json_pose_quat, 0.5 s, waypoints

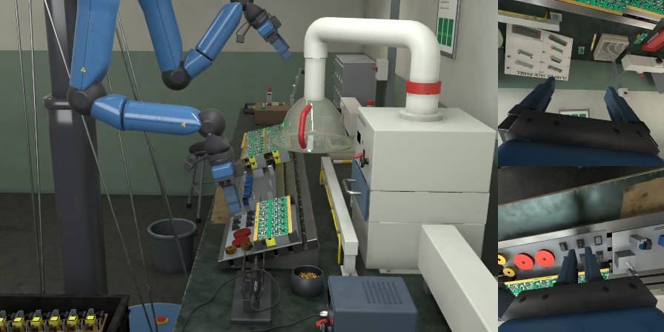R 365 -239 87, 26 -1 -97, 0 100 -1, 17. L 502 323 428, 64 16 -75, -6 98 16, 94. Base. Camera 452 -1659 608, -3 96 -28, 100 4 0
{"right": {"position": [0.365, -0.239, 0.087], "rotation": [0.131, 0.002, 0.991, -0.003], "gripper": 0.017}, "left": {"position": [0.502, 0.323, 0.428], "rotation": [0.342, 0.000, 0.936, 0.087], "gripper": 0.094}, "base": [0.000, 0.000, 0.000]}

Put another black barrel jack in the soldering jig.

{"right": {"position": [0.373, -0.239, 0.060]}}
